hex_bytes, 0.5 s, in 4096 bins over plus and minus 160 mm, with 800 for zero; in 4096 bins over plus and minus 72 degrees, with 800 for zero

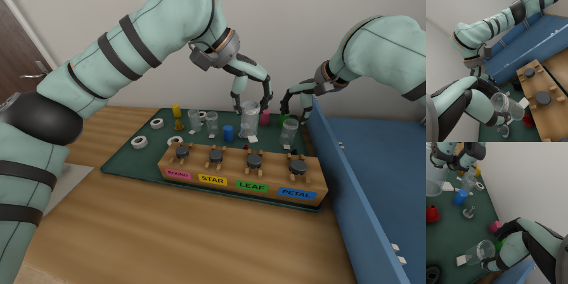R 200 240 373, -1 100 0, -37 0 93, 49, tips 13 8 105, 18 70 106, 3 70 105. L 66 170 305, 0 100 1, -99 1 -15, 32, tips 12 -17 104, 18 -62 105, 3 -62 105. Base. Head 14 21. Camera 1197, -5 64 76, 100 8 0

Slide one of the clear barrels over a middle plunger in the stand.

800800800800800800631800800800800800800800800800B0883B8937FB7F8A54C5A80386181B8007C18128037DB80E800800800800800
